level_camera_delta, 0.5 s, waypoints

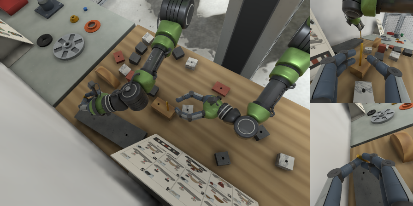R -340 604 303, -74 51 44, 63 29 72, 0, tips 0 -8 145, 12 9 147, -12 5 145. L 12 643 276, -99 9 14, 14 0 99, 25, tips 0 22 146, 12 -21 147, -12 -21 147. Base. Camera 739, -12 91 41, 99 13 0

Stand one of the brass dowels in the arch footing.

R481500479553461531500t500503499i500496498m500500500 L499500500500500500499t500500500i500500500m500500500 B499500500
